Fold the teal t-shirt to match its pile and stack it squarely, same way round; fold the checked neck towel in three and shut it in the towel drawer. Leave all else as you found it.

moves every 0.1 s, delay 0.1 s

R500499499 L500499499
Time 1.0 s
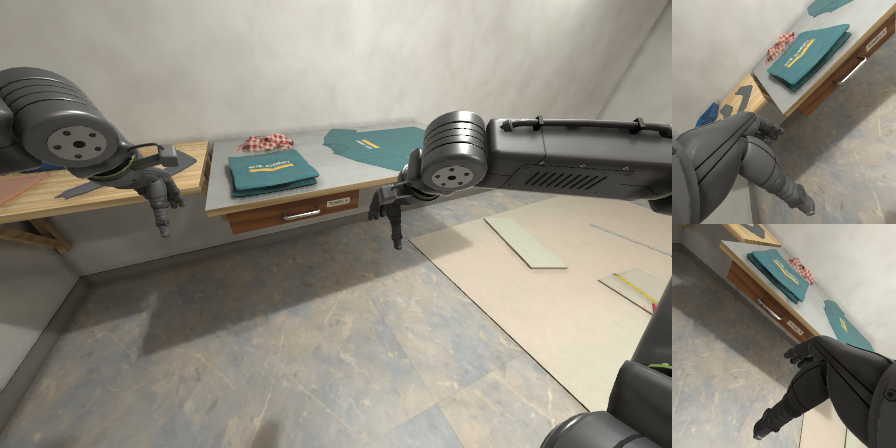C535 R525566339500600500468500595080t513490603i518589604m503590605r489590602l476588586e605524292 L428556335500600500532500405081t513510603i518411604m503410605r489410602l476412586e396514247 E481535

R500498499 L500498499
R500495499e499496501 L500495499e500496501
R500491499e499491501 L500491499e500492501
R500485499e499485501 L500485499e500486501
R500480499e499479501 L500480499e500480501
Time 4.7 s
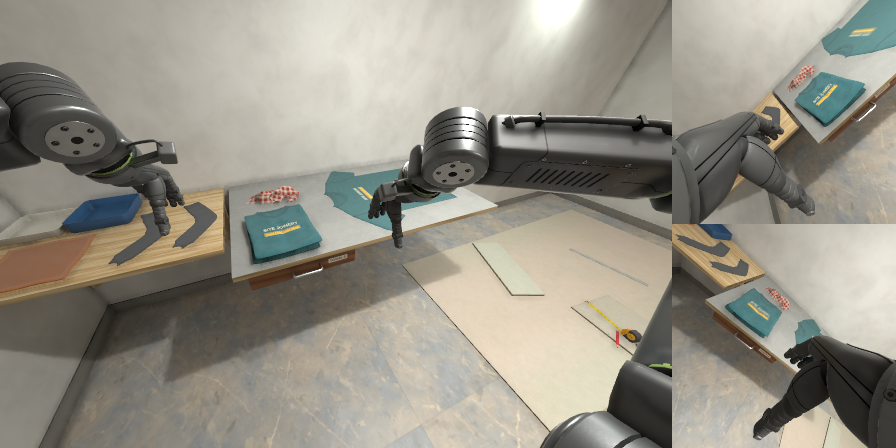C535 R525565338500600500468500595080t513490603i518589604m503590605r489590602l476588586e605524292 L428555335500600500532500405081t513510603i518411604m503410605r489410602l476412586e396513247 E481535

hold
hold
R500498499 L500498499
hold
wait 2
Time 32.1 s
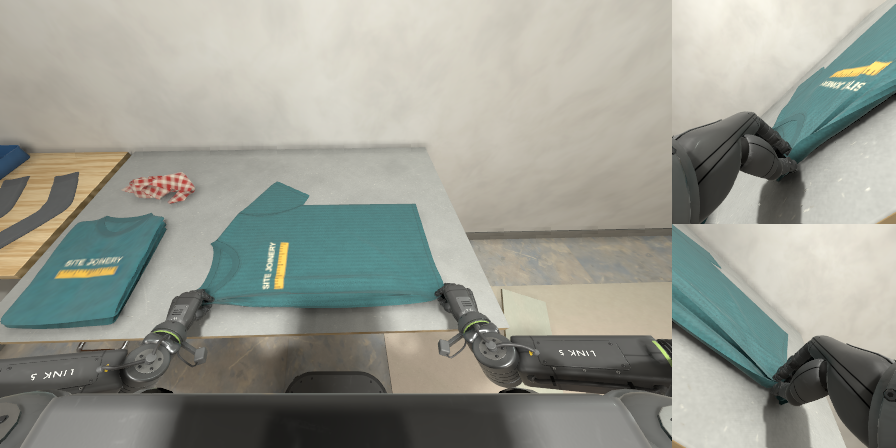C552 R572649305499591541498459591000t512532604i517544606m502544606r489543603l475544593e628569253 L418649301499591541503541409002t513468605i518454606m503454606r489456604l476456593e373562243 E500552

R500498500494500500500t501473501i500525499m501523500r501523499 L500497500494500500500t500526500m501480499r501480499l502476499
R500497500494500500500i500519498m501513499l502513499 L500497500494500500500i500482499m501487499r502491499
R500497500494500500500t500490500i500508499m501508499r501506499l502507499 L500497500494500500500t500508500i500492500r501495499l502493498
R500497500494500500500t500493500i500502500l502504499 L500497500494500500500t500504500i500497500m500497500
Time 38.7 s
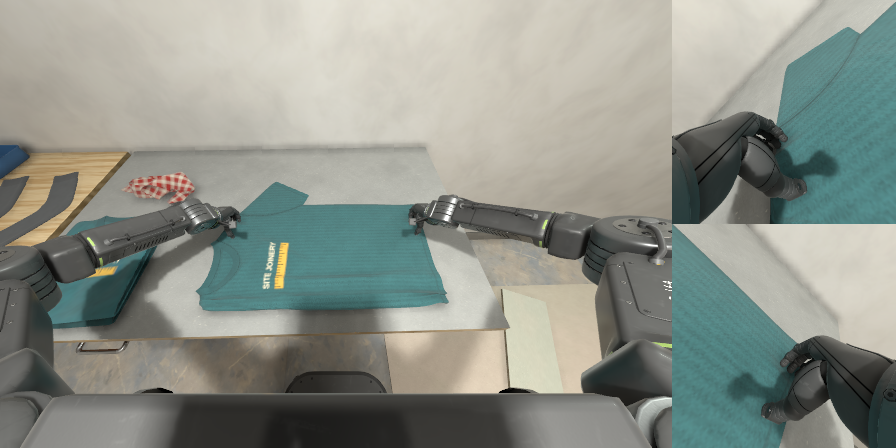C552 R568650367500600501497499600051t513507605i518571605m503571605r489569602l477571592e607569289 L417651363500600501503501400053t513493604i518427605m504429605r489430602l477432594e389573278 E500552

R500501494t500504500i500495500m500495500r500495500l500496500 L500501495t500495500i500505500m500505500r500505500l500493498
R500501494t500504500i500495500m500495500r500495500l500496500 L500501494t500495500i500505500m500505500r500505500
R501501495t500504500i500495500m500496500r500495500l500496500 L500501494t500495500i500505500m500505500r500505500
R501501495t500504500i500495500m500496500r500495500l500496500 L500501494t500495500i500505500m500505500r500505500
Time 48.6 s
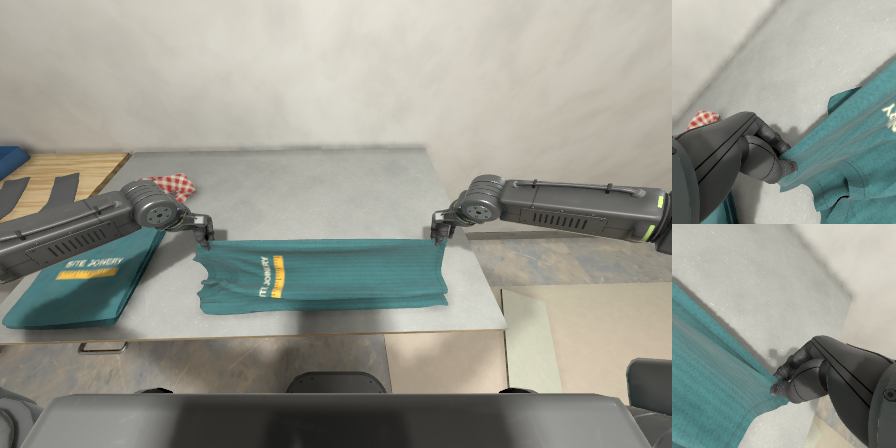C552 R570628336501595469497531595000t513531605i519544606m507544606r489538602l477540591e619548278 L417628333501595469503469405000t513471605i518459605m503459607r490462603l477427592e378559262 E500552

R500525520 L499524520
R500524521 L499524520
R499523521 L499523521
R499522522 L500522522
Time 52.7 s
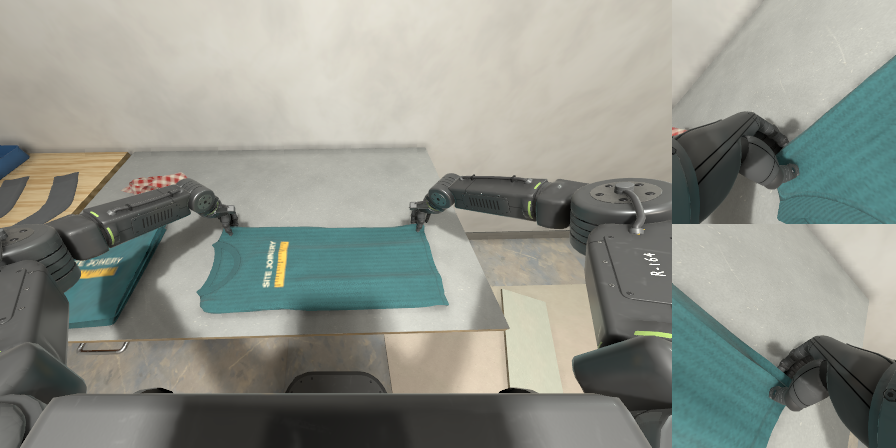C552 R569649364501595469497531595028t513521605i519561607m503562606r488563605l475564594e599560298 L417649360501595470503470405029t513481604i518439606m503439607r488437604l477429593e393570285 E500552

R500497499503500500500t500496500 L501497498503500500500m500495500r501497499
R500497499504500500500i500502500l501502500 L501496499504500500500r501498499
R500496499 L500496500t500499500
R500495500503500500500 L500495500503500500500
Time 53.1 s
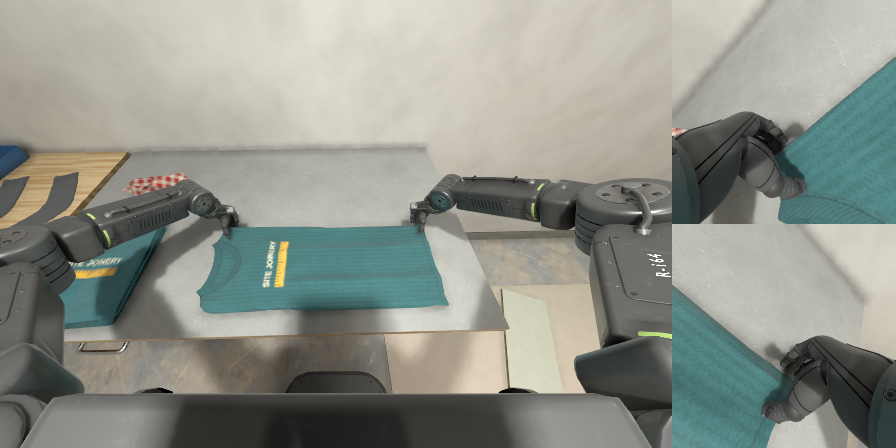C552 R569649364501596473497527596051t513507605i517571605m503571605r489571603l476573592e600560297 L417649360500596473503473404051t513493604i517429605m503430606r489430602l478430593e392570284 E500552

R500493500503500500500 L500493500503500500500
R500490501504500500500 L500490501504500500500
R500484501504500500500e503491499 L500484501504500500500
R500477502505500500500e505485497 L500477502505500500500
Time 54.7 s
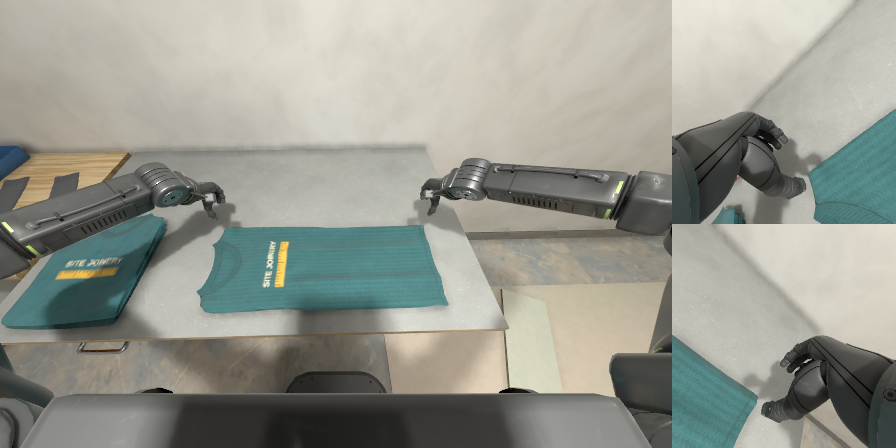C552 R569622363500600500497500600051t513508605i517571605m503571605r489571603l477573592e614548285 L417622359500600500503500400050t513492604i517429605m503430606r490429602l478430593e382561271 E500552

hold
hold
R500499499 L500499499
R500494499e498493502 L500495499e501492503
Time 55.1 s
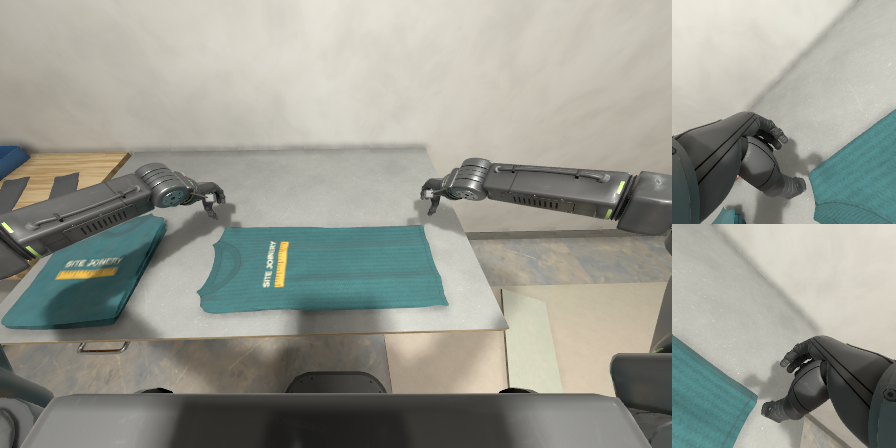C552 R569622363500600500497500600051t513508605i517571605m503571605r489571603l477573592e614548285 L417622359500600500503500400050t513492604i517429605m503430606r490429602l478430593e381561271 E500552

R500486499e498485502 L500487499e501485502
R500476499e499476501 L500476499e501476502
R500469499e499470501 L500468499e501471501
R500463499e500467500 L500462499e500467501
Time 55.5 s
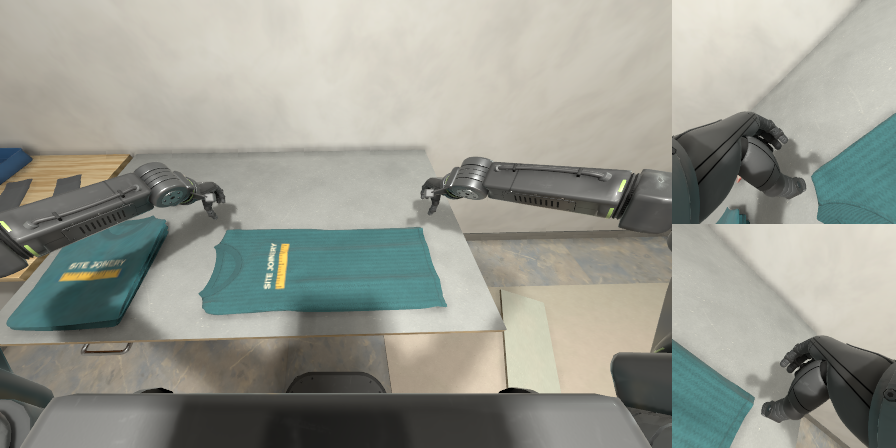C552 R569621363500600500497500600051t513508605i517571605m503571605r489571603l477573592e614549285 L417621359500600500503500400050t513492604i517429605m503430606r490429602l478430593e381561270 E500552

R500466499e500469500 L500465499e500469501
R500470499e500472500 L500470499e501472502
R501472499e499472501 L500472499e501473502
R501474499e499473501 L500474499e501474502
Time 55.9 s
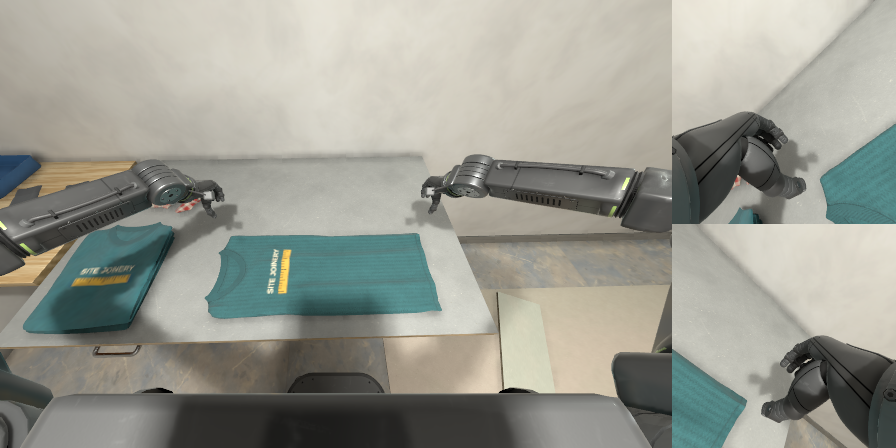C552 R569620363500600500497500600051t513508605i517571605m503571605r489571603l477573592e614548285 L417620359500600500503500400050t513492604i517429605m503430606r490429602l478430593e381560271 E500552

R500479499e499476502 L500479499e501477502
R500487498e498484502 Le502483503
Re498492503
L501498499
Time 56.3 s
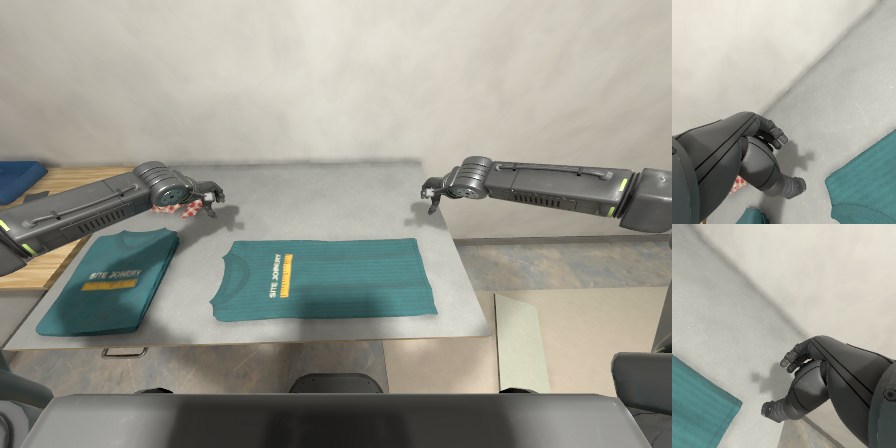C552 R569621363500600500497500600051t513508605i517571605m503571605r489571603l477573592e614548285 L417621359500600500503500400050t513492604i517429605m503430606r490429602l478430593e381560271 E500552

hold
hold
hold
R492500498501496500500t500495500i500504500m500504500r500505500l501502500 L508500493500504500500t500504500i500497500m500496500r500496500l499494499
R482502498501492500500 L518502487500508500500t500505500i500495500m500495500r500495500l500494498
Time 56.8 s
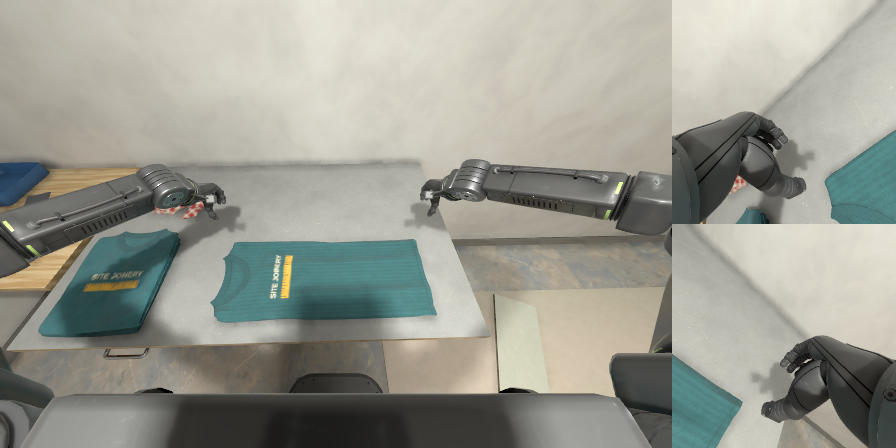C552 R569622363500600500497500600051t513508605i517571605m503571605r489571603l477573592e613548285 L417622359500600500503500400050t513492604i517429605m503430606r490429602l478430593e382560271 E500552

R469506496501485500500l500503499 L531506479500514500500l500494498
R459509495500481500500m500502500l499503499 L541509473500519500500
R452512495500478501500i500501500m500501500e481502520 L547512469500522500500e500504500
R450514495500476501500l500501500 L550514467500524500500e502508502
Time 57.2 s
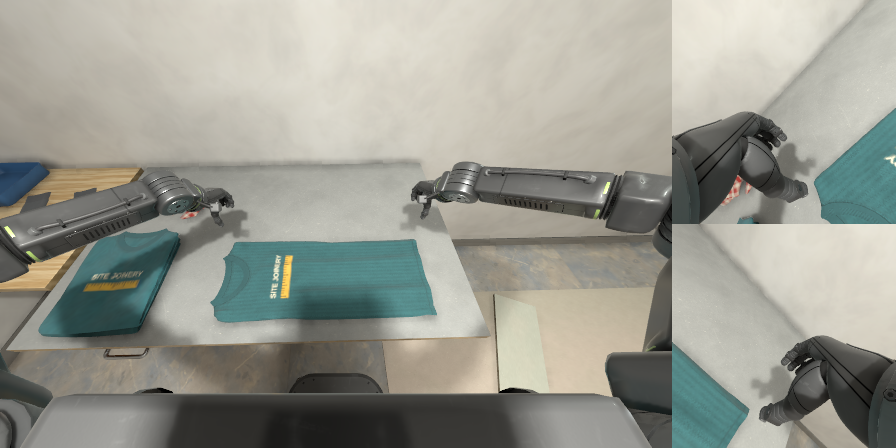C552 R563623363500600500488500599059t513503605i517575605m503575605r489575603l477576591e611549288 L423624355500600500494500400059t513496604i517424605m503425606r490424602l477424591e381561270 E500552

R450515495500476501500 L550516466500525500500
R451516494500476500500 L549517466500525500500
R451518494501476500500 L548518466500525500500
R452519494501477500500 L547519466499524499500
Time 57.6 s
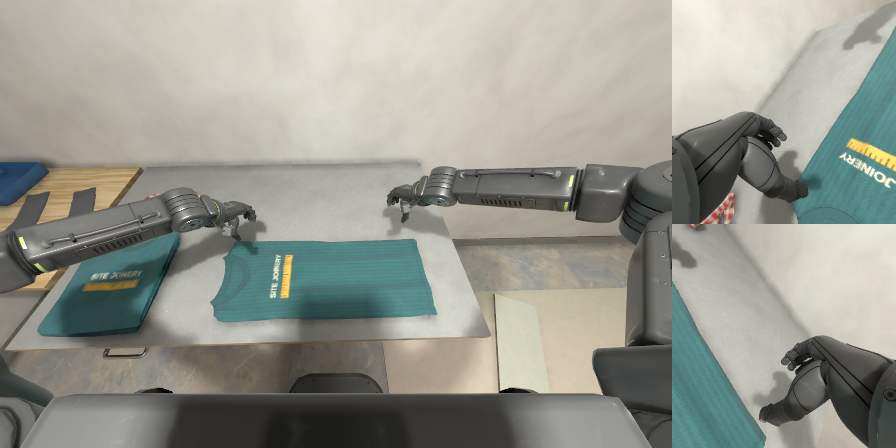C552 R548627361500600500463500593060t513503605i517575605m503576605r489576603l477578591e604549294 L438628345499600500469500405060t513497604i517424605m503425606r490424602l477423591e381562270 E500552

R453521495501477501500 L547520467499524499500
R454521495500477501500 L546522467499524499500
R455523495500477500500e467513519 L545523467500525500500
R455523495500477500500e464515519 L544524467500525500500e514513517
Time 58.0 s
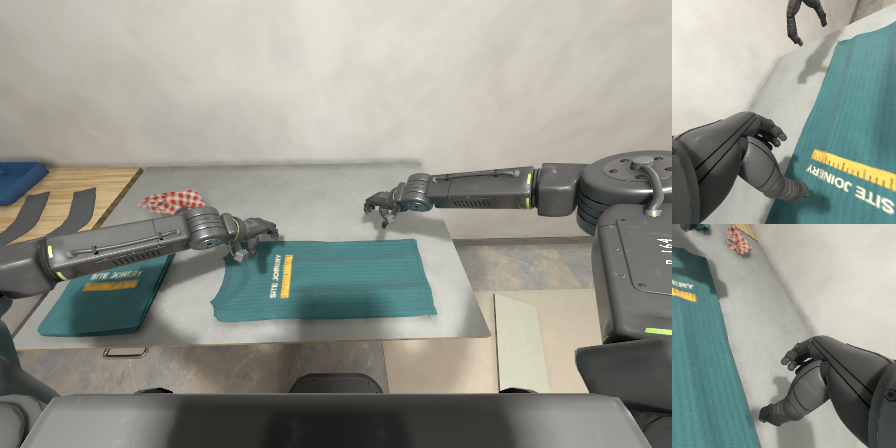C552 R531635360500600500438500579060t513503605i517576605m503576605r489576603l477577591e595552301 L454635334500600500442500418060t513497604i517424605m503425606r490424602l477423591e384566273 E500552

R456524495501477500500e464519516 L544524467500525500500e516513519
R457524495501477501500 L543524467500524500500e518513520
R458525495501478501500 L542526467500524500500e520515521
R459527495500478500500 L541527467500524499500
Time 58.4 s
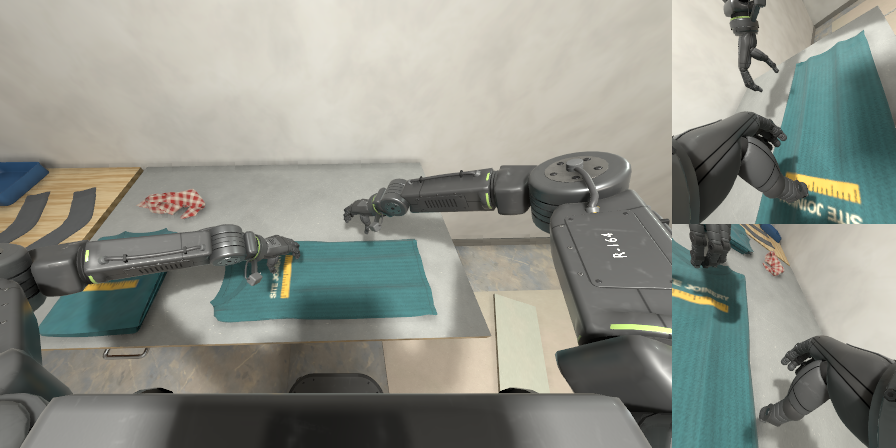C552 R517643359500600500421500561060t513503605i517576605m503576605r489576603l477577591e584558306 L468643324499600500422500437060t513497604i517424605m503425606r490424602l477423591e388571278 E500552

R460529496500478500500 L540529467500525499500
R461531496500478500500 L539532468500525499500
R462534496501478501500 L538534468500524500500
R464535495501479501500 L536535469500524500500
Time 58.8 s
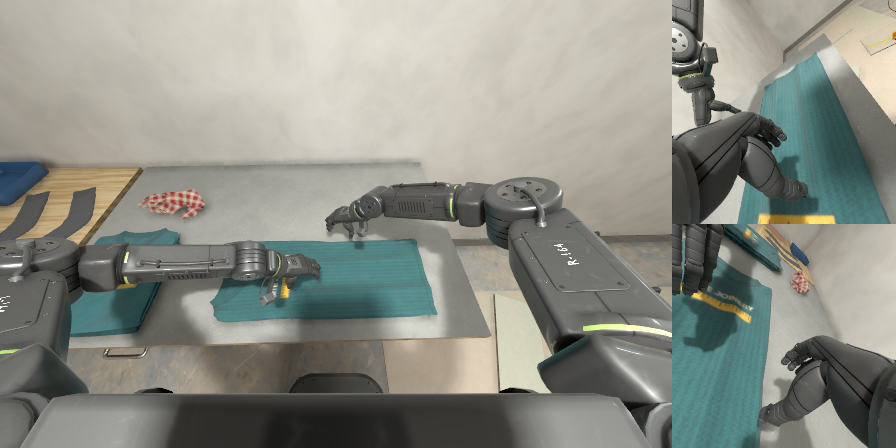C552 R504651358500600500408500540060t513503605i517576605m503576605r489576603l477577591e574571308 L481652314500600500408500460060t513497604i517424605m503425606r490424602l477423591e395576284 E500552

R469532495501482501500 L531531473500520500500
R476526495501485500500 L524526478500516500500
R485522496 L515522486500510500500
R492520497501495500500 L508519492
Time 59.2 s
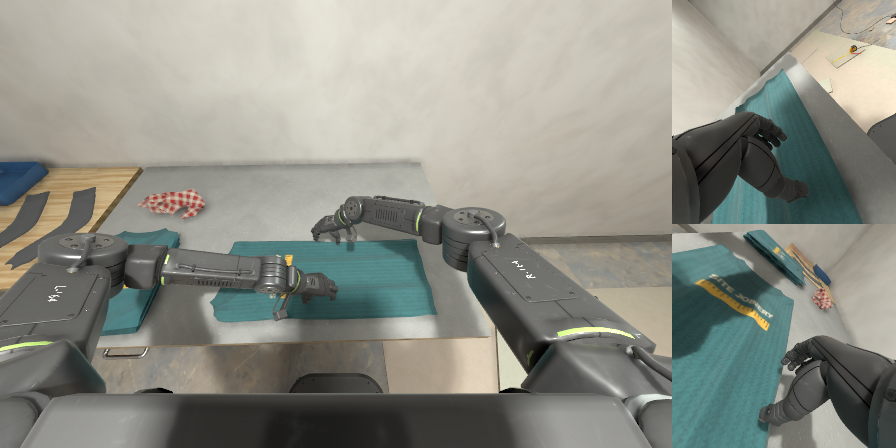C552 R493662357500600500402500521060t513503605i517576605m503576605r489576603l477577591e561584305 L491662306500600500402500482060t513497604i517424605m503425606r490424602l477423591e405581290 E500552

R497518498 L504518496
R500516499 L502517498
R501513499 L501514498
R501511498 L500511499
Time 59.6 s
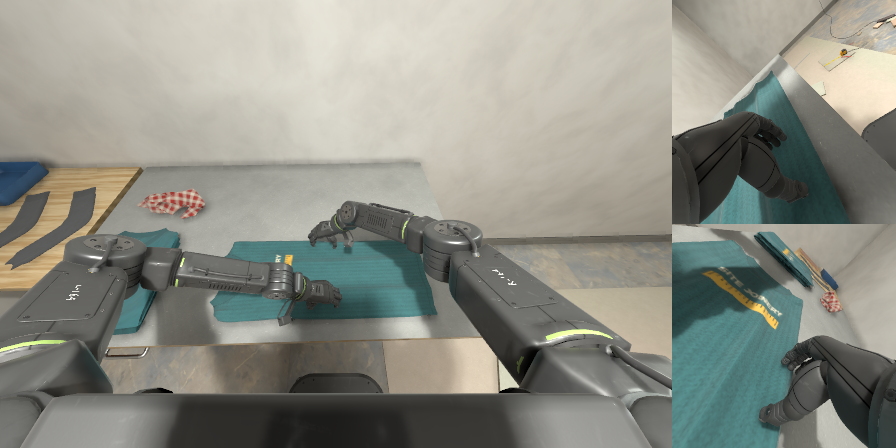C552 R491667357500600500401500516060t513503605i517576605m503576605r489576603l477577591e554589303 L493667304500600500401500487060t513497604i517424605m503425606r490424602l477423591e408584292 E500552

R501508498 L500508499
R500506498 L500507499
hold
R501502499
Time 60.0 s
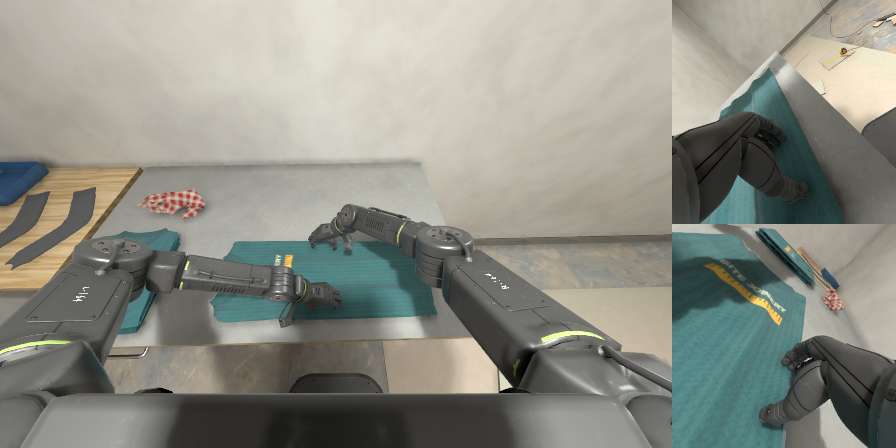C552 R491671357500600501401500516060t513503605i517576605m503576605r489576603l477577591e551591302 L493671304500600500401500486060t513497604i517424605m503425606r490424602l477423591e409586291 E500552

Rr500501499
hold
hold
Rt500500499 Lt500501500
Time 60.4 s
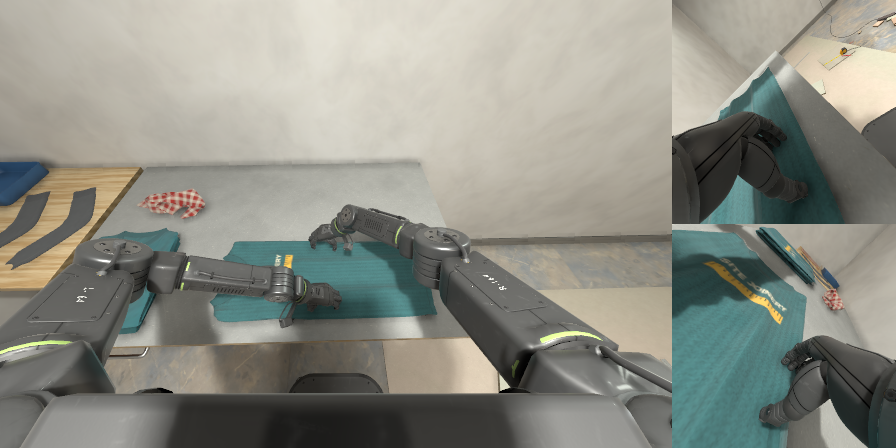C552 R491672357500600501401499516060t513503604i517576605m503576605r489576602l477577591e550592301 L493672304500600500401500486060t513497604i517424605m503425605r490424602l477423591e409586291 E500552

Rr501500500
Ri501500500 Lm501499499
hold
Rr500500501
Rm500500501 Li501500500
Rt500501501 Lm500500501
hold
Li500501500
Rt499501500m500501500r499500500
Ri499500500
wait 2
Ri500500501
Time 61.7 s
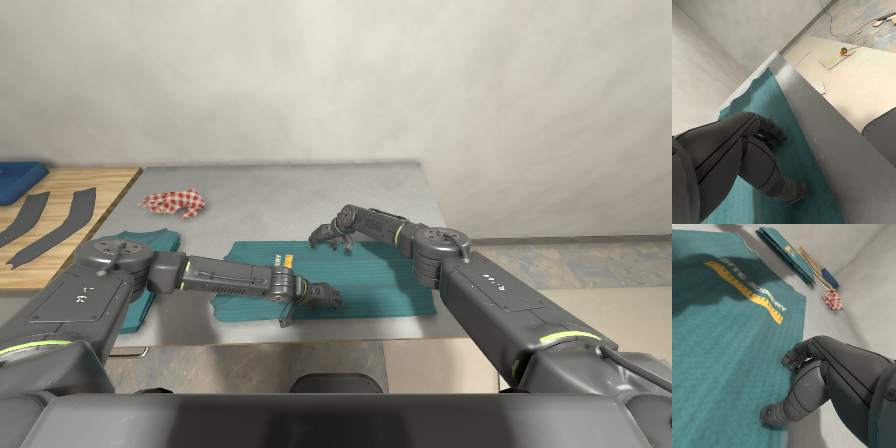C552 R491672357500600501401499516060t512503604i517576606m503576605r489576602l477577591e550592301 L493672304500600500401500486060t513497604i518424605m504424605r490424602l477423591e409586291 E500552

Lm499499500
hold
Rr500499499
Rt500501500
Ri500500499
Rr501500500
Ri500501499 Lm500500501
Lt500501501
Rt501500500
Rr500501501
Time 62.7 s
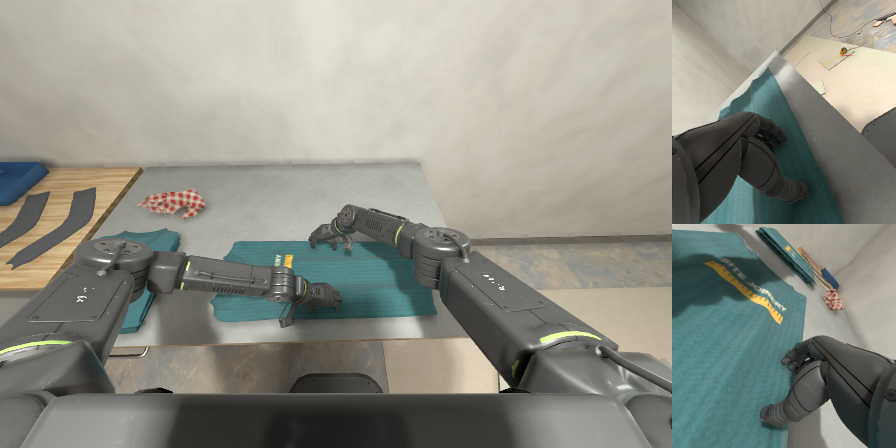C552 R491672357500600501401499516060t512503604i518576605m503576605r490576602l477577591e550592302 L493672304500600500401500487060t512497605i518425605m503424606r490424602l477423591e409586291 E500552

Lt500499500i500502500m500501500r500503500l500503501
Lt500493499i500505500m500502499r500506500l500505501
Rt500502500i500497500m500499500r499499500l500499501 Lt501484499i500509500m500505499
Rt500505500i500493500m500495500r499496500l500495501 L501501499t502473496i500514499m500508499r500504500l500503500
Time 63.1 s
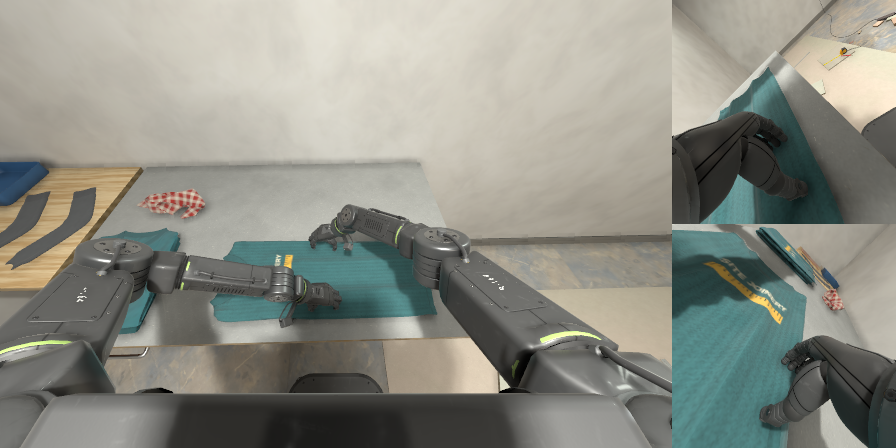C552 R491672357500600501401499516060t513503604i518576605m503576605r490577602l477577591e550592301 L493672304500600500401500486054t513494605i518428605m503426605r490428602l477427592e409586291 E500552

R501501498t500505500r500496500 L501502499t503467491i499519497m500512498r500506500l500505500
Rt500505500i500494500m500495500r500495500l500494500 Lt503471490i499520496m500515498r500510500l500510500
R501501498t500505500i500494500m500495500r500495500 Lt502481492i500517496m500514498r500512500l500512500
Rt500505500m500495500r500495500l500496500 Lt501489496i500514497m500512499r500511500l500511500
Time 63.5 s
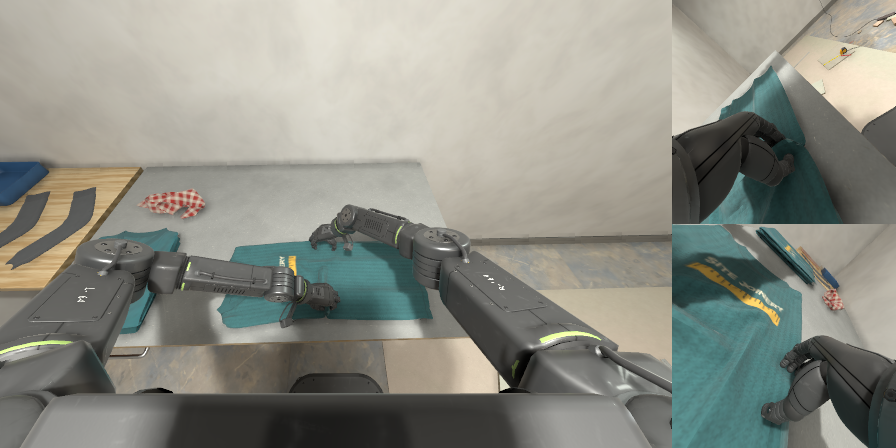C552 R491672357500600501401499516050t513507604i517569605m503571605r489571602l477570592e550592301 L493672304500600500401500486007t515462598i517445603m503441603r490437602l477436592e409587291 E500552

Rt500505500i500495500m500495500r500495500l500495500 Lt501489495i500514496m500509499r500509500l500508500
Rt500505500i500495500m500495500r500495500l500495500 Lt501486493i500515495m501508499r500507500l500507500
Rt500505500i500495500m500495500r500495500l500495500 Lt501485493i500516495m501507499r500505500l500505500
Rt500505500i500496500m500495500r500495500l500495500 Lt501484492m500507498r500504500l500504500
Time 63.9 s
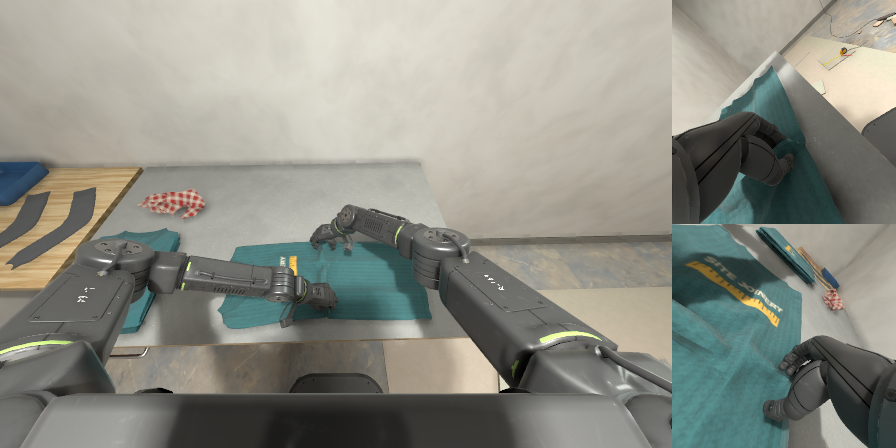C552 R491672357500600501401499516043t512510604i517565605m503567605r489566602l477565592e550592301 L493672304500600500401500486003t515463599i518447604m503448603r490447602l477446592e409587292 E500552

Rt500505500i500496500m500495500r500495500l500495500 Lt501483492i499517494m500508498r500504500l500503500
Rt500505500i500496500m500495500r500494500l500495500 Lt501482491i498518494r500504500l500503500
Rt500505500i500496500m500495500r500495500l500495500 Lt501481490i498518493m500508497l500503500
Rt500505500i500496500m500495500r500494500l500495500 Lt501480490i499519493m500509497r500504499
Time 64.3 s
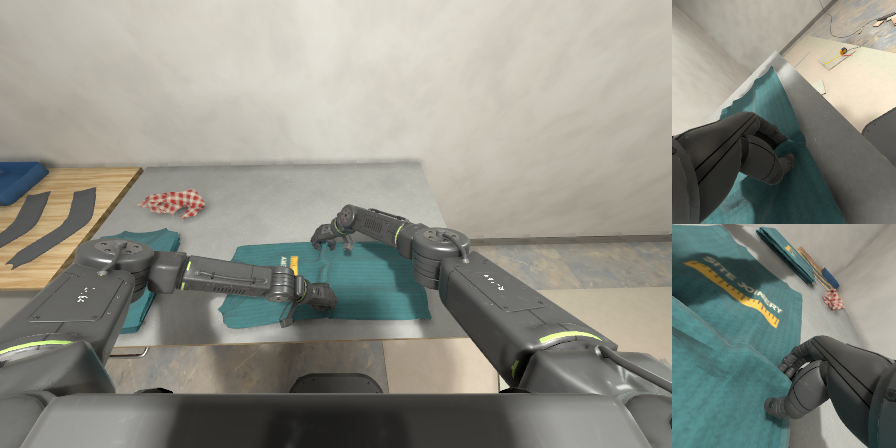C552 R491672357500600501401500516034t512513605i517560605m503561605r489558602l477558592e550592302 L493672304500600500401500487002t516463600i517448605m504450604r489451603l477451592e409587292 E500552

Rt500506500i500496500m500495500r500494500l500495500 Ll500502500
Rt501506500i500496500m500495500r500494500l500495500 Li499520492
Rt501506500i500496500m500495500r500494500l500495500 Lt500478489m501509497r500504499l500502500
Rt500507500i500496500m500495500r500494499l500495500
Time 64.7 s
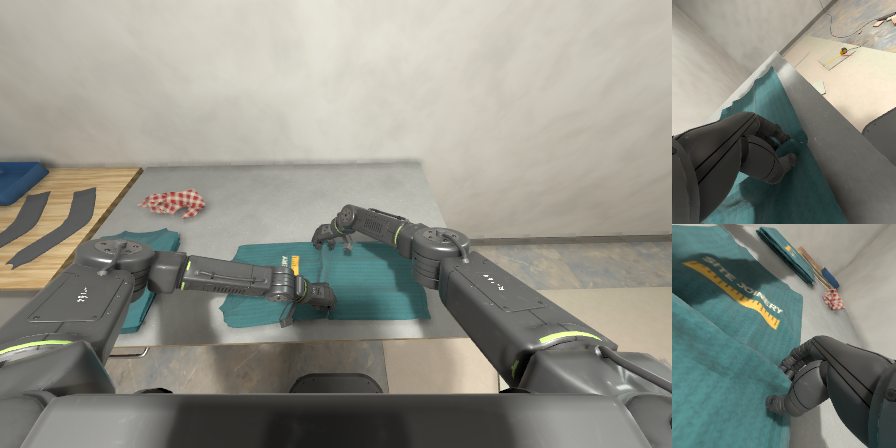C552 R491672357500600501401500516026t512517605i517555605m504555605r489552603l477552592e550592302 L493672304500600500401500486002t518464601i524449605m503451605r489453603l477453592e409587292 E500552

Rt500508499i500496500m500495500r500494499l500495500 Lt498477488m501509496
Rt500509499i500495500m500495500r500494500l500495500 Li491518493l500501500
Ri500495500m500495500r500495500l500494500
Rt501507500i500495500m500495500r500494500l500494500 Li493520492m500509496r501503500
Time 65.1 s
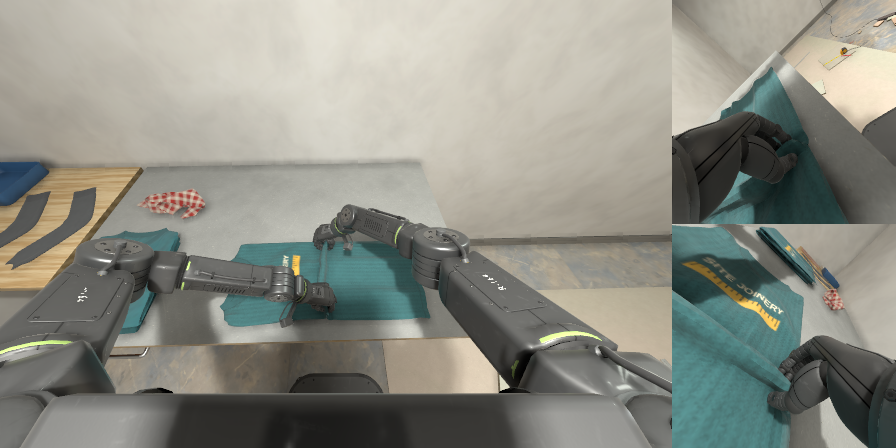C552 R491672357500600501401500516018t512520605i517552605m503551605r489546602l476546592e550592302 L493672304500600500401500486002t518464601i523449606m504452605r489455603l477455592e409587292 E500552

Rt501505500i500494500m500494500r500494499 Lt500477487i498522491m500509496l500501500
Rt501502500i500494500m500494500
Ri500493499m500494499 Lt501476487m500509496r500502499
Ri500492498m500493499
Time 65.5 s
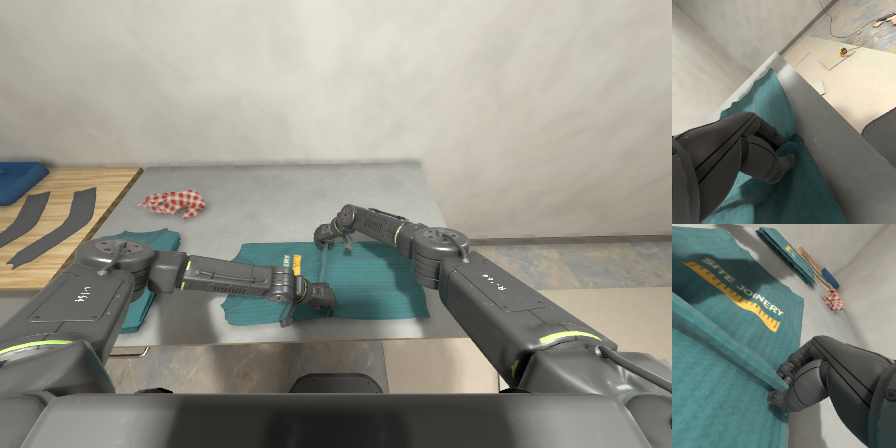C552 R491672358500600501401500516011t512521606i517546606m503545606r489540602l476540592e550592302 L493672304500600500401500487001t516464602i516449606m504453605r490456603l476456592e410586292 E500552

Ri500493498m500494499 Lm500509496
Rt501511498i500497499m500498499 Lr500502500l500501500
Rt502524493i499491496m501496497
Rt504536486i498485493m501493495 Li500523491
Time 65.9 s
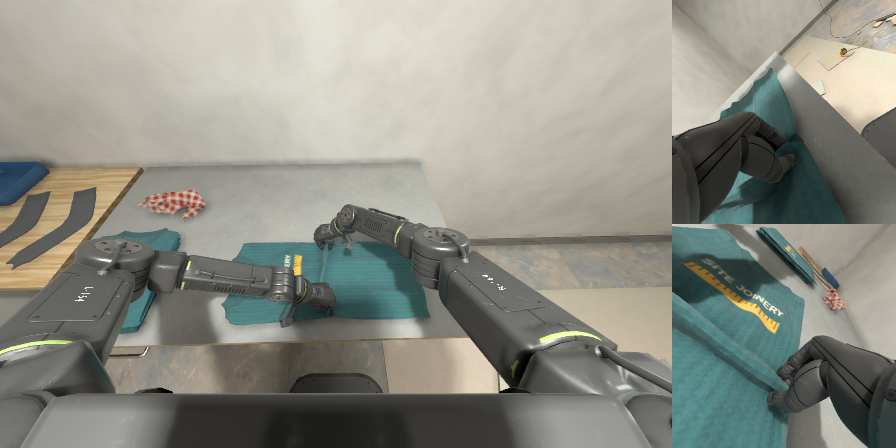C552 R491672358500600501401500516008t512521605i518542605m503542606r489539602l476540592e550592302 L493672304500600500401500487000t516464602i516449606m503453605r489457603l476456592e410586292 E500552

Rt505538482i498482491m501491495 Lm501509496
Lt501475486i499523490
Rt505536482m500490495 Lm501510496r501502499l501501500
Lt500474486
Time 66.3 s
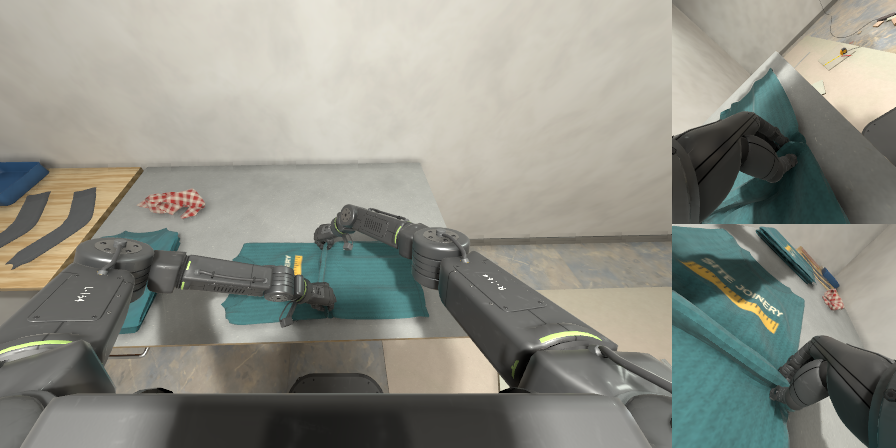C552 R491672358500600501401500516003t512526605i518542605m505542605r489539602l476540592e550592302 L493672305500600500401500487000t517465602i519449607m503454605r489457603l477457592e409586292 E500552

Ri498481490 Lm501510495
R501501499t505536482m499489494 L500502499i497523490r500503499
R501497499 L500498499
R501492499 L500493499
R501484499 L500485499
R501477499e517483509 L501478499t501473485
R501472498 L501473498
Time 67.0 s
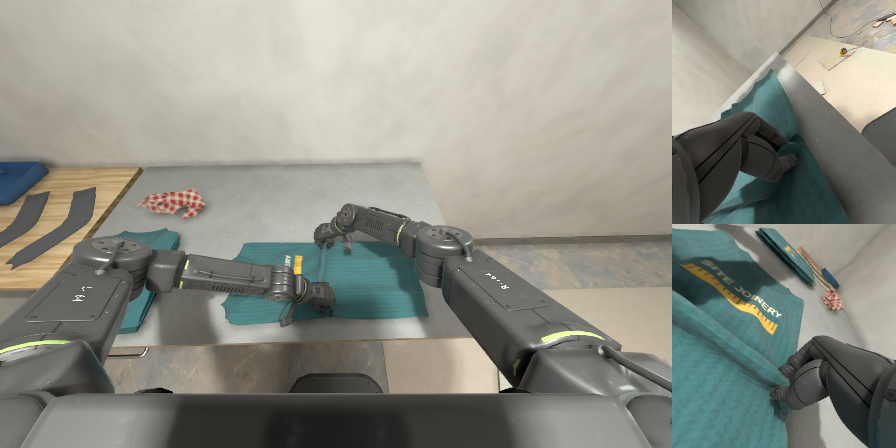C552 R491670357500600501401500516003t512527605i518542605m506542605r489539602l476540592e552591302 L493670304500600500401500487000t517464602i517449607m504454605r489458603l477458592e409585291 E500552

R501469498 L501471497l500501500
R501469498 L500470498i499524489
R501469499 L500470498m500510495e494480505
R501470498 L500470499e496480506
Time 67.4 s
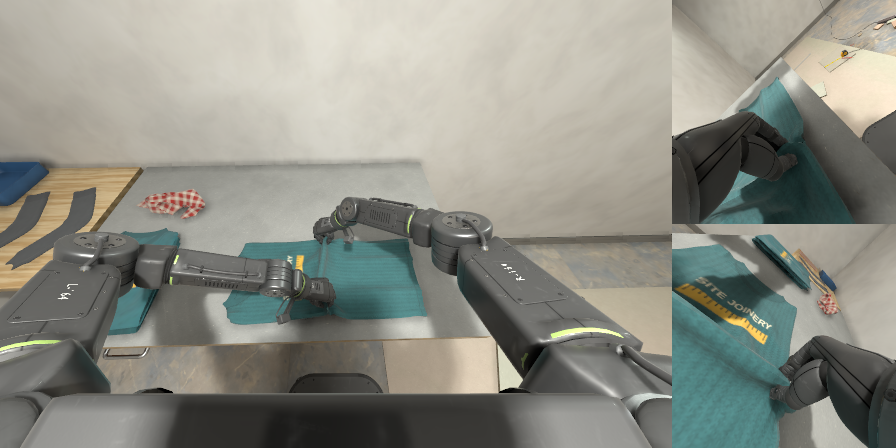C552 R491661357500600501401500516003t512527605i518542605m506542605r489539602l476540592e558584305 L493662304500600500401500486000t517464603i517449607m504454605r489458603l477459592e406582292 E500552

R501470498 L501470499e495480505
R501470498 L501471498
R500469499 L501470498m502510495
R501470498 L501471498
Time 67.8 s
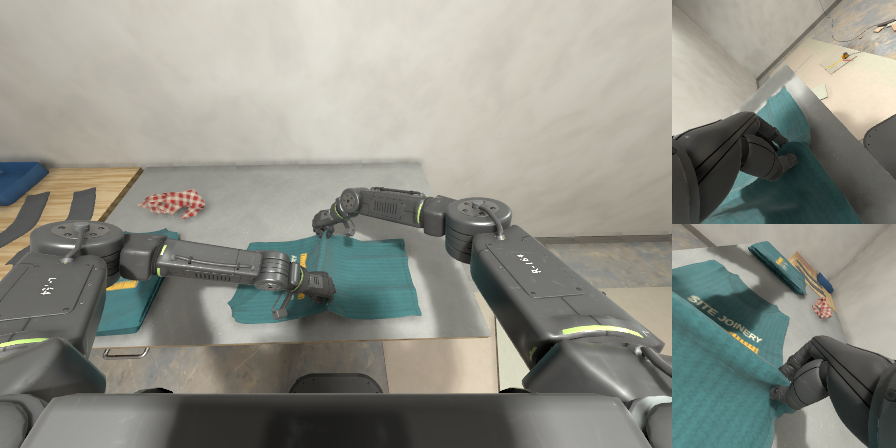C552 R491654357500600501401500516003t512527605i518542605m506542605r489539602l476540592e563578307 L493654304500600500401500486000t517464603i518449607m502454605r489458603l477459592e404576293 E500552

R501470499 L501471498
R501474498 L500475499
R501480498e503488504 L501480499
R500487499e501492502 L501487499
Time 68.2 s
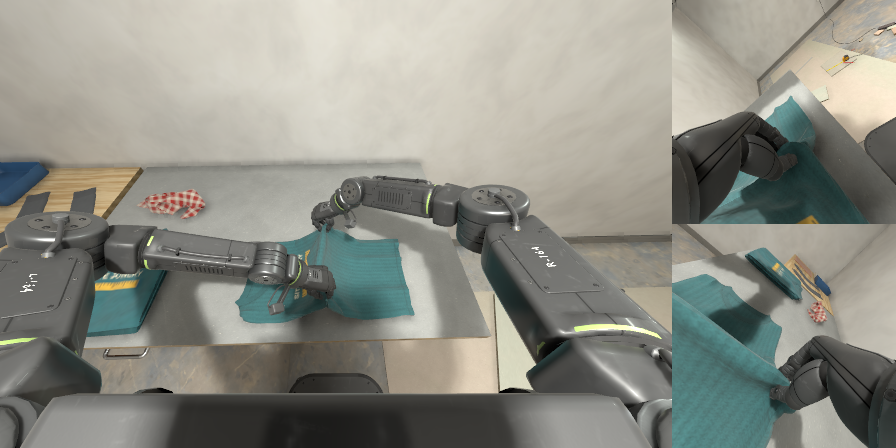C552 R491644357500600501401500516003t512527605i518542605m506542605r489539602l476540592e566573309 L493645304500600500401500486000t517464603i518449607m503454605r489458603l477459592e402571293 E500552

R500493499e498496502
Re498498501
hold
hold
